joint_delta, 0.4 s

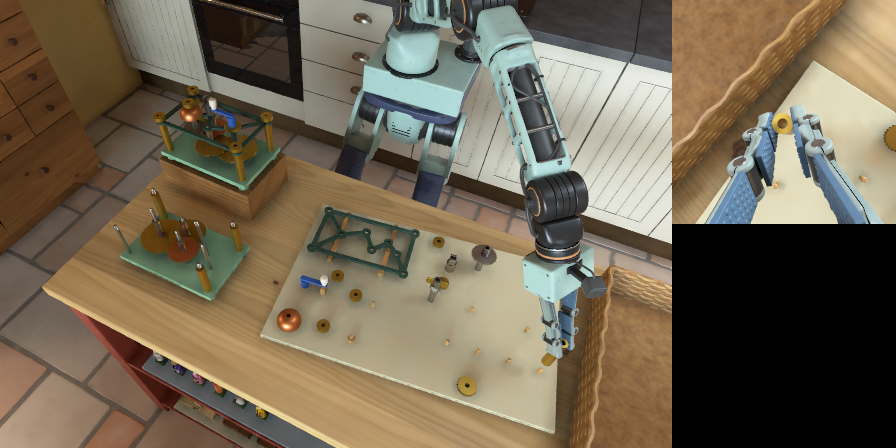R joints -33 60 7 57 7 37 -25, 630 502 959, 26 39 -88, 83 -55 0, 17. Torso joints 402. Base. Camera 1118 292 1703, -58 -26 -77, -43 90 1

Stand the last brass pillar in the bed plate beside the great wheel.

R501498501503500498498483 B499461500
